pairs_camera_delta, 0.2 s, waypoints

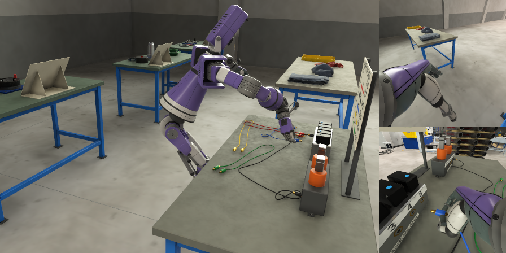R 557 82 1762, 46 86 23, -34 41 -85, 3, tips 18 33 106, 18 58 108, 7 45 63, -11 43 56. L 433 -343 2547, 37 93 2, -62 26 -74, 96, tips 15 12 123, 21 -106 124, 4 -106 125, -13 -107 122. Base. Camera 739, 3 -94 -35

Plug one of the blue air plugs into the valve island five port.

R: position x=+20 y=+33 z=-33 rotation rx=+0.3 ry=+3.4 rz=+0.9 grip=-3 thumb thumb_x=+2 thumb_y=+15 thumb_z=-8 index index_x=+4 index_y=-15 index_z=-10 middle middle_x=+0 middle_y=+0 middle_z=+0 ring ring_x=+0 ring_y=+0 ring_z=+0 | L: position x=+1 y=+1 z=+0 rotation rx=-0.1 ry=+0.1 rz=-0.4 | base forward=+0 left=+0 turn_left=+0.0
